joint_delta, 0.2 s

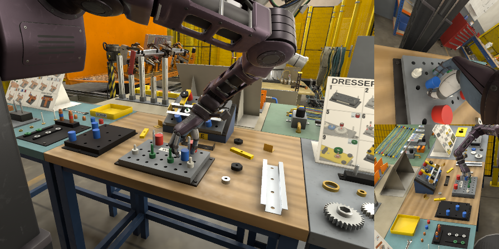R joints 69 54 -108 95 116 -62 -108, 340 -191 50, -2 1 -100, -70 72 2, 34, tips 13 16 104, 20 63 106, 5 62 105, -9 34 53, -19 33 48. Torso joints 798. Base. Camera -230 -433 366, 87 36 -34, 39 -92 2

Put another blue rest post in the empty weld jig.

R533516495535504488523501t500500500i500500500m500500500r500500501l501500501 B500500500
